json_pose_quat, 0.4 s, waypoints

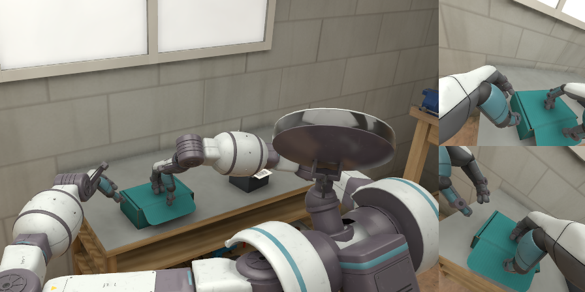R 772 78 921, 3 1 -100, 100 2 3, 56, tips 22 21 153, 30 97 155, 6 99 154. L 816 231 949, 3 -71 -70, -100 -3 -1, 52, tips 21 -22 154, 30 -94 155, 6 -94 154. Base. Camera -423 693 1784, 73 -51 -45, -55 -83 5
{"right": {"position": [0.772, 0.078, 0.921], "rotation": [0.008, 0.700, 0.714, 0.011], "gripper": 0.056, "thumb": [0.022, 0.021, 0.153], "index": [0.030, 0.097, 0.155], "middle": [0.006, 0.099, 0.154]}, "left": {"position": [0.816, 0.231, 0.949], "rotation": [0.264, 0.661, -0.644, 0.282], "gripper": 0.052, "thumb": [0.021, -0.022, 0.154], "index": [0.030, -0.094, 0.155], "middle": [0.006, -0.094, 0.154]}, "base": [0.000, 0.000, 0.000]}

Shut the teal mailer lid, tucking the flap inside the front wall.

{"right": {"position": [0.764, 0.047, 0.971], "rotation": [0.000, 0.700, 0.714, 0.004], "gripper": 0.054, "thumb": [0.021, 0.021, 0.153], "index": [0.029, 0.095, 0.154], "middle": [0.006, 0.094, 0.154]}, "left": {"position": [0.818, 0.230, 0.947], "rotation": [0.264, 0.662, -0.643, 0.282], "thumb": [0.021, -0.023, 0.153], "index": [0.030, -0.093, 0.155]}}
